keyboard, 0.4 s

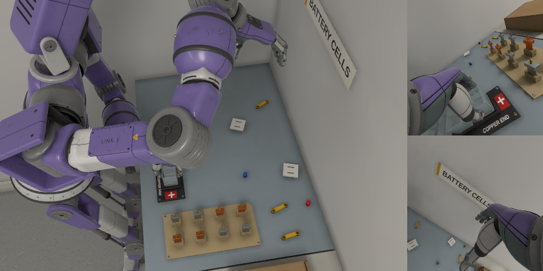R 99 633 674, 0 100 0, 99 0 14, 96, tips 15 -12 123, 21 106 124, 4 106 125, -13 107 122. L -158 1107 631, 1 100 -1, -99 1 -13, 43, tips 15 -17 124, 24 -75 125, 6 -75 125, -10 -43 56. Base. Camera 1179, -3 82 58, 100 4 0

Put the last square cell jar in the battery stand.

L> f6 x15
